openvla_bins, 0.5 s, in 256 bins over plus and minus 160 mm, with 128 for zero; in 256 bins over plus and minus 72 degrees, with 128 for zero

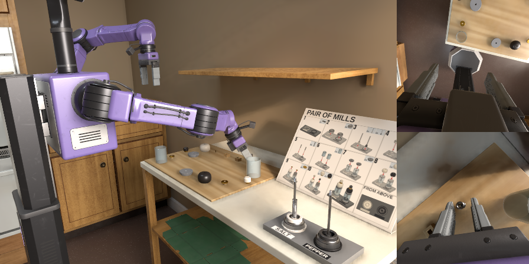R 221 118 1275, 54 81 24, 7 24 -97, 33. L -206 -214 1273, 5 97 24, 60 17 -78, 94. Base. Camera 475, -5 -97 -24

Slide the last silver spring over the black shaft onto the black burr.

128 132 129 128 128 128 89 128 128 128 128 128 128 255 128 128 128
